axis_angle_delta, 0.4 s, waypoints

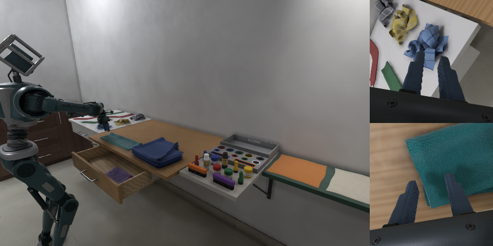R 531 3 887, 15 -10 -98, 5 -99 10, 37. L 456 270 992, 79 -19 -58, -61 -29 -74, 20. Base. Camera -189 -1526 1403, 71 64 -29, 66 -75 -1

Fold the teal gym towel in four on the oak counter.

right position: -0.5 0.1 -4.8; rotation: -0.02 0.69 0.72 2.8
left position: 0.0 0.0 0.0
